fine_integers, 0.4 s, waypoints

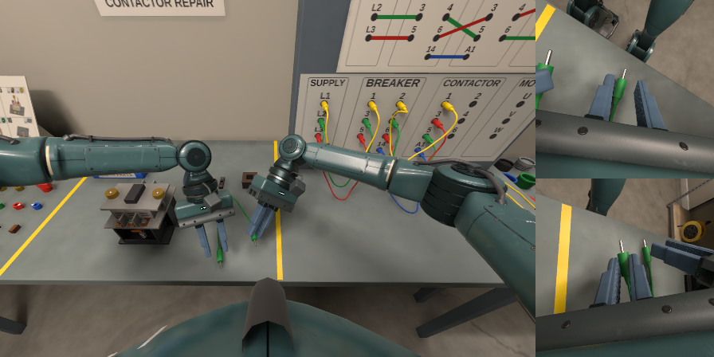R 387 29 56, -62 44 -64, -17 72 67, 12. L 349 114 48, -47 -16 -87, -32 95 0, 26. Base. Head 0 44. Camera 112 0 491, 72 0 -69, 0 -100 0
38689,2871,5596,5324,-23692,-8389,1237,34945,11442,4845,4294,-25939,1090,2644,0,0,0,3,7673

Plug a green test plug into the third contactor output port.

38681,2842,5578,5323,-23701,-8358,40,35220,11211,1291,3328,-26049,859,2644,2,0,0,10,7667
